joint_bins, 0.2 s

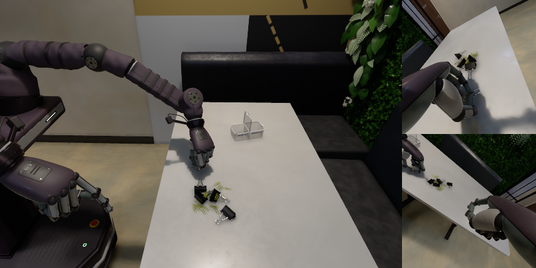R joints 17 8 -15 125 -132 -9 96, 539 -400 217, 0 0 -100, 100 0 0, 0, tips 35 89 106, 29 118 141, 6 32 67, -9 29 61, -21 30 56. L joints -9 85 -24 43 -124 -49 91, 770 -36 9, -9 -11 -99, -48 88 -5, 0, tips 17 -29 121, 18 -51 122, 7 -36 71, -9 -34 62, -22 -34 56. Torso joints 521. Camera 827 -710 634, -4 82 -57, 100 4 -1

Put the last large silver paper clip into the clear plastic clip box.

128 128 128 128 128 128 128 0 128 128 128 128 128 128 128 128 128 128 128 128 128 128 128 126 122 128 134 128 128 128 0 128 128 128 128 128 128 128 128 129 128 127 128 128 128 128 128
